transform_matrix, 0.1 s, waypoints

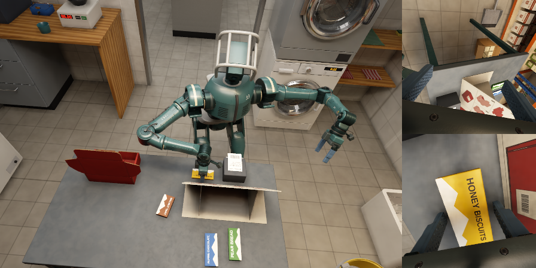R 355 -216 12, 0 0 -100, 96 -29 0, 74. L 477 354 220, 32 -41 -85, 82 -33 47, 110. Base. Camera 1031 -426 1194, -62 17 -76, 21 98 4
right matrix: 0.287 0.958 -0.002 0.355 0.958 -0.287 0.001 -0.216 0.001 -0.002 -1.000 0.012; gripper: 0.074
left matrix: 0.470 0.823 0.321 0.477 0.851 -0.325 -0.412 0.354 -0.235 0.467 -0.853 0.220; gripper: 0.110
base: 0.000 0.000 0.000

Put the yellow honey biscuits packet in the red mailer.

right matrix: 0.282 0.959 -0.003 0.355 0.959 -0.282 -0.002 -0.215 -0.003 -0.003 -1.000 0.013; gripper: 0.044
left matrix: 0.469 0.824 0.320 0.477 0.851 -0.324 -0.414 0.354 -0.237 0.466 -0.852 0.220; gripper: 0.109
